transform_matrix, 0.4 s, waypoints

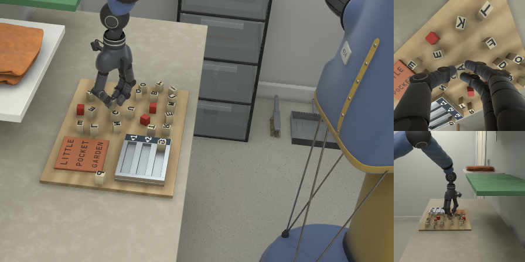R 773 -177 69, 0 0 -100, -83 -56 0, 11, tips 0 -17 175, 15 20 178, -15 12 177. Base. Camera 955 1358 1148, -22 -76 -61, -97 21 9
matrix: 0.561 -0.828 0.004 0.773 -0.828 -0.561 -0.002 -0.177 0.004 -0.003 -1.000 0.069; gripper: 0.011; thumb: 0.000 -0.017 0.175; index: 0.015 0.020 0.178; middle: -0.015 0.012 0.177
base: 0.000 0.000 0.000

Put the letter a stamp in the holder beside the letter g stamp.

matrix: 0.278 -0.960 -0.043 0.749 -0.961 -0.278 0.002 -0.124 -0.014 0.041 -0.999 0.100; gripper: 0.000; thumb: 0.000 -0.012 0.174; index: 0.015 0.013 0.176
